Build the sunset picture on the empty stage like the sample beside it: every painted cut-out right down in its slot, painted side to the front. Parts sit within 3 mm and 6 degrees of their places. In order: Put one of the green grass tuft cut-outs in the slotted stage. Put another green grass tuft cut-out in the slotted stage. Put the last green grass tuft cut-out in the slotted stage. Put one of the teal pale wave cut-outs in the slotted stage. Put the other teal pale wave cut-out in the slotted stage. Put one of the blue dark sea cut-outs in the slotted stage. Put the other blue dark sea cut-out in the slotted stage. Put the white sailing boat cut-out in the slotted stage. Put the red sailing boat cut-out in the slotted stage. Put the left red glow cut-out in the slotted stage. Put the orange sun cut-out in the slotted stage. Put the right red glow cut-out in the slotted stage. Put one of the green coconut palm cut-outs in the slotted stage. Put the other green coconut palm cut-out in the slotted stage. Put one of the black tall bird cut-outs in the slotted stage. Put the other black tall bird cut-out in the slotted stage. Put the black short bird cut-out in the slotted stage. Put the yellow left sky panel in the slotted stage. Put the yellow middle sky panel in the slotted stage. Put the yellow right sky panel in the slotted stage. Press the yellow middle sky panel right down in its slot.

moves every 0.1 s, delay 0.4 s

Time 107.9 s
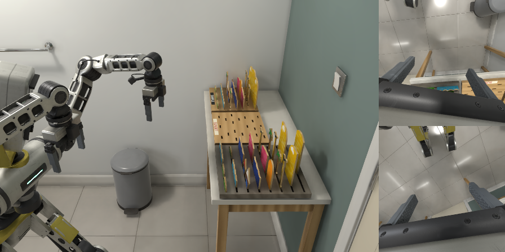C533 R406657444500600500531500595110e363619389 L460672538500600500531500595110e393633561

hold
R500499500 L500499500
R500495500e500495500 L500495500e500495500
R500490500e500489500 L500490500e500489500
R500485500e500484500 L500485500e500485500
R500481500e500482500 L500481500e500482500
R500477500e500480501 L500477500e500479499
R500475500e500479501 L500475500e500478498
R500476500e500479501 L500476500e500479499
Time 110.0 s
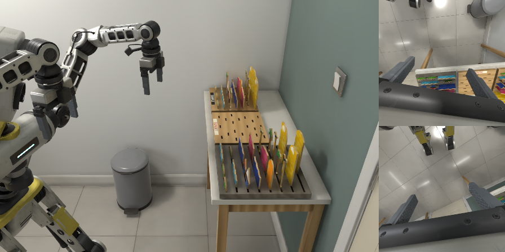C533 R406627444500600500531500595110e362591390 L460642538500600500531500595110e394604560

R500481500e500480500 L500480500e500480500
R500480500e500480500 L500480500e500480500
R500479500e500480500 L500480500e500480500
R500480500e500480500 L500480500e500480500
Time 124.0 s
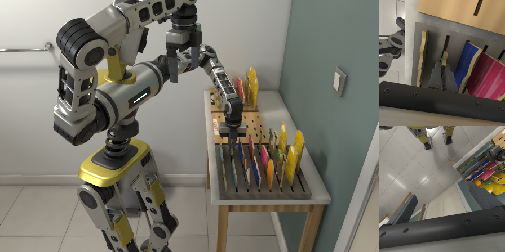C533 R493598466500600500546500589110e441560419 L540721543500600500600500501005e511636602

L496500551
L496501552
L496501552
L496501552
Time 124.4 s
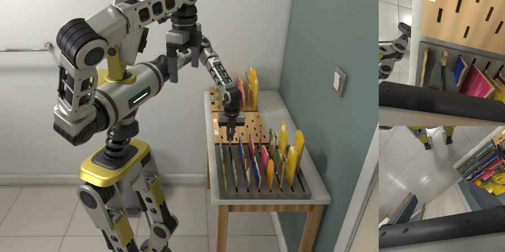C533 R493598466500600500546500589110e441560419 L539715557500600500600500501005e504626607

L496501552
L496501553
L496502552
L496502552
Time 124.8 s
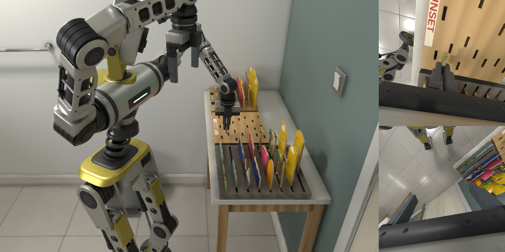C533 R493598466500600500546500589110e441560419 L536716579500600500600500501005e495612610

L496501551
L496502548
L497505539
L498508529
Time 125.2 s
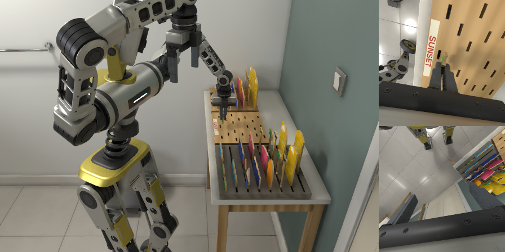C533 R493598466500600500546500589110e441560419 L534716602500600500600500501005e489606610

L499510518
L499509509
L500506503
L500502501
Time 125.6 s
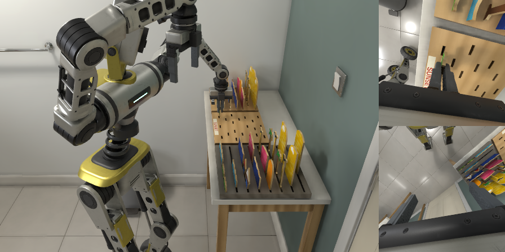C533 R493598466500600500546500589110e441560419 L532718621500600500600500501005e486607611

hold
hold
L500501500
L500502500
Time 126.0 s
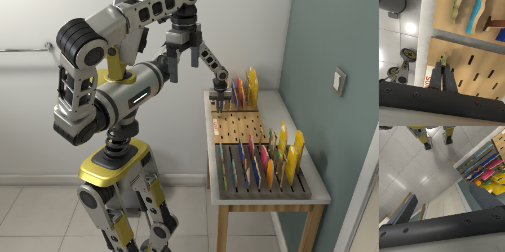C533 R493598466500600500546500589110e441560419 L532721624500600500600500501005e488610612

L500504499
L500505500
L500506500
L500506500
L500506500
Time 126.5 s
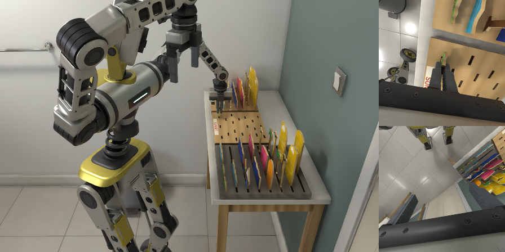C533 R493598466500600500546500589110e441560419 L532722624500600500600500501005e488611612

L500505500
L500505500
L500506500
L500505500
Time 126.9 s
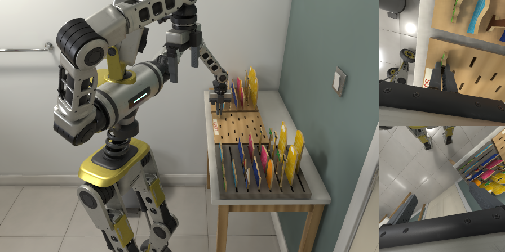C533 R493598466500600500546500589110e441560419 L532724624500600500600500501005e489612612

L500503500
L500501500500500500514
hold
hold
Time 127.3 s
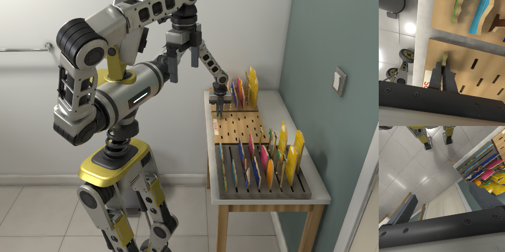C533 R493598466500600500546500589110e441560419 L532727624500600500600500501005e490614611

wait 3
L500492500
L500484499
L499478493
L499477484
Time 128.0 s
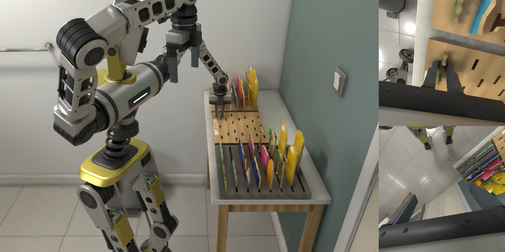C533 R493598466500600500546500589110e441560419 L532727624500600500600500501019e491614611

L498484470
L498493456
L498498447e504493497
L498499445e505498498
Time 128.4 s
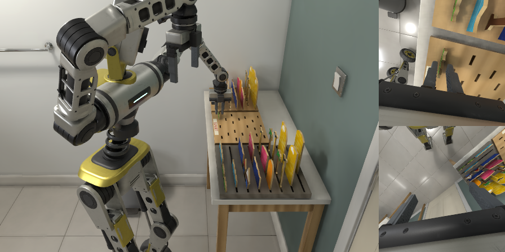C533 R493598466500600500546500589110e441560419 L532721623500600500600500501019e488610612

L498499444e509503498
L497499443e512507498
L498499443e513513499
L498500444e514519500
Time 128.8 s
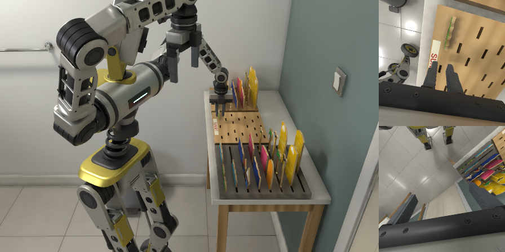C533 R493598466500600500546500589110e441560419 L531717606500600500600500501019e487605610

L498500444
L498499444
L498499443
L497499443
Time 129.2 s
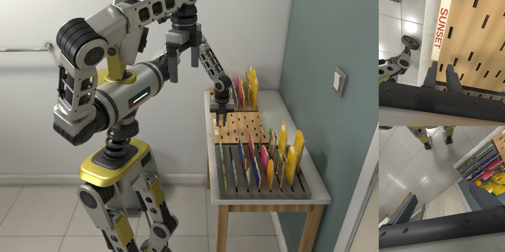C533 R493598466500600500546500589110e441560419 L531716581500600500600500501019e492608610

L497499444
L498499444
L498500443
L498500445
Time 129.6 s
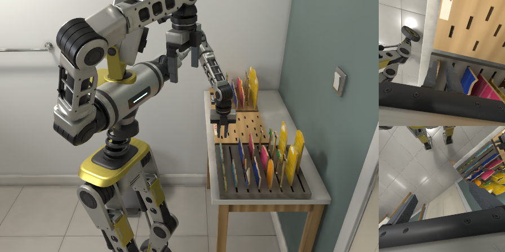C533 R493598466500600500546500589110e441560419 L530716557500600500600500501019e501620608

L497500450e525536464
L498502457e521528464
L498507470
L499511483
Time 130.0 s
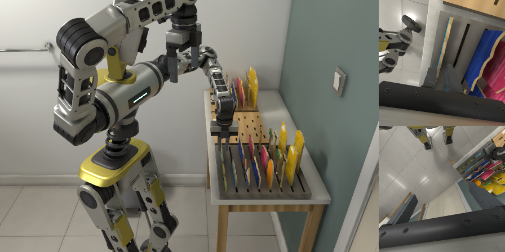C533 R493598466500600500546500589110e441560419 L530715532500600500600500501019e513640599

L499508494
hold
L501500500
hold
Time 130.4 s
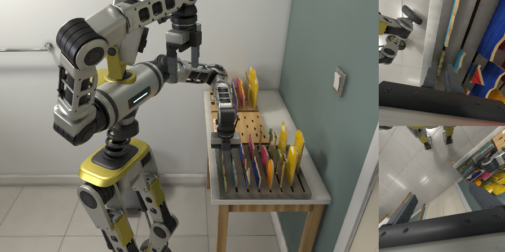C533 R493598466500600500546500589110e441560419 L530716514500600500600500501019e523653585

L500501500
L500504500
L500509500
L500514500
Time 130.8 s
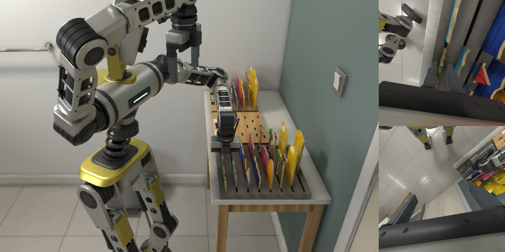C533 R493598466500600500546500589110e441560419 L529719512500600500600500501019e523654583

L500518500
L500515500
L500510500
hold
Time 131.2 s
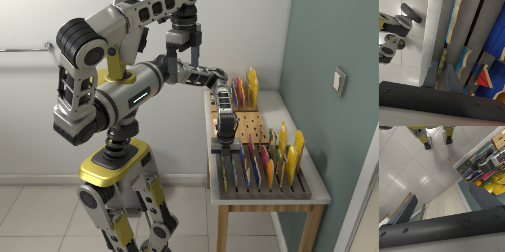C533 R493598466500600500546500589110e441560419 L530721512500600500600500501019e523655583

hold
hold
L500500500500500499481
hold
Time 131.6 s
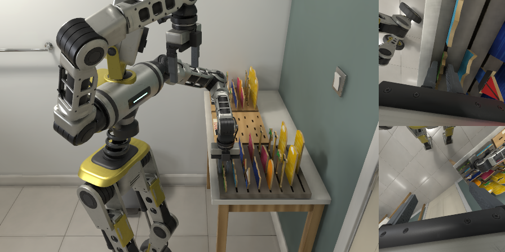C533 R493598466500600500546500589110e441560419 L530727512500600500600500501019e522657582

hold
hold
L500496500
L500490500
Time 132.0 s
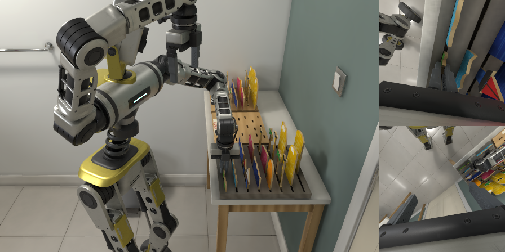C533 R493598466500600500546500589110e441560419 L530727512501600500600499501006e522658582

L500482501
L500474502
L501468510
L501465523
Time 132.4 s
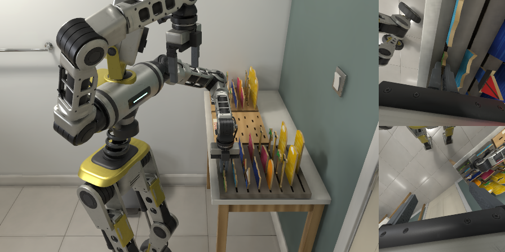C533 R493598466500600500546500589110e441560419 L530726512501600500600499501005e522657582

L502471536500500501500
L502484548
L502495554
L503499556
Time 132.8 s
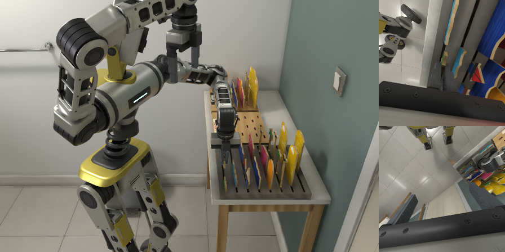C533 R493598466500600500546500589110e441560419 L530714515501600500600499501005e522653585

L503501557
L503501557
L503503557
L503505556e472468507
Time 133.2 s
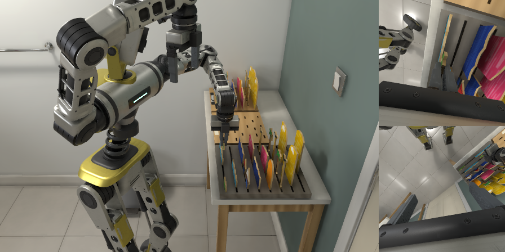C533 R493598466500600500546500589110e441560419 L530708536500600500600500501005e512635601

L503509556
L504512555
L503514555
L503514553
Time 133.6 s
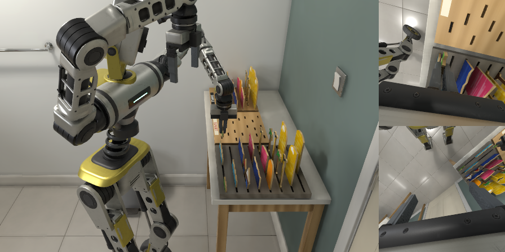C533 R493598466500600500546500589110e441560419 L531709561500600500600500501005e497615609

L502514548
L502514540
L502514527
L501513514
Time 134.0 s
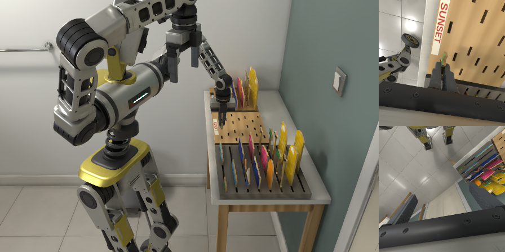C533 R493598466500600500546500589110e441560419 L532714585500600500600500501005e490606610

L500509506
hold
hold
hold
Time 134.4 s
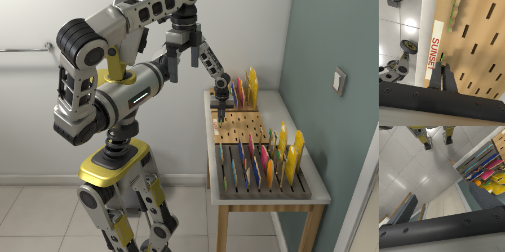C533 R493598466500600500546500589110e441560419 L532720600500600500600500501005e490607610

L500501500
L500502500
L500504500
L500505500
L500506500
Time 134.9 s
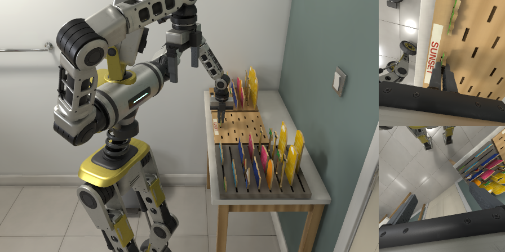C533 R493598466500600500546500589110e441560419 L532722601500600500600500501005e491608610

L500506499
L500505499
L500505500
L500506500
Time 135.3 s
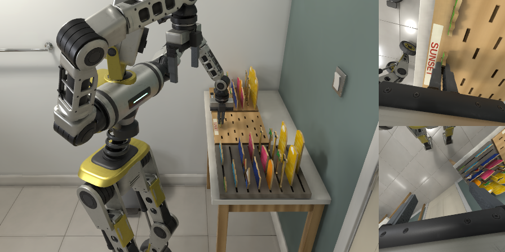C533 R493598466500600500546500589110e441560419 L532723601500600500600500501005e491609610

L500505500
L500503500
L500501500500500500514
hold
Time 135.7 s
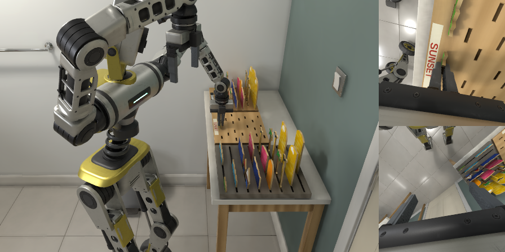C533 R493598466500600500546500589110e441560419 L532726601500600500600500501005e493611610

hold
hold
hold
hold
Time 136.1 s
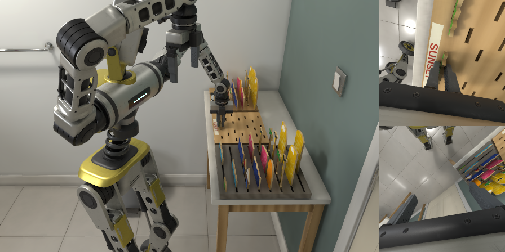C533 R493598466500600500546500589110e441560419 L532727600500600500600500501020e493612610

L500493500
L500485499
L500478494
L500476485
L499483471
L498492458e503503500
